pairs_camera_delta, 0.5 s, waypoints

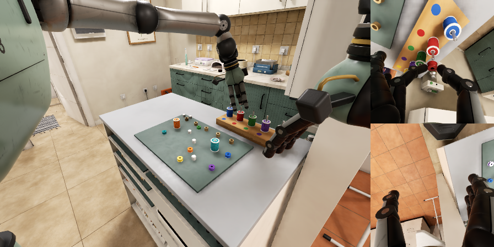R 192 67 222, 5 87 49, -44 -42 79, 126, tips 0 -75 145, 23 74 147, 0 74 147, -23 74 147. L 251 -105 740, 38 86 35, 32 -48 82, 16, tips 0 18 145, 23 -87 140, 0 -16 146, -23 -88 140. Base. Camera 422, -5 -87 -49

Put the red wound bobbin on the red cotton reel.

R: position x=+0 y=+0 z=+0 | L: position x=+1 y=+14 z=+7 rotation rx=+1.8 ry=+0.5 rz=-1.1 grip=-15 thumb thumb_x=+0 thumb_y=-4 thumb_z=-1 index index_x=+0 index_y=+0 index_z=+0 middle middle_x=+0 middle_y=+7 middle_z=-2 ring ring_x=+0 ring_y=+0 ring_z=+0 | base forward=+0 left=+0 turn_left=+0.0
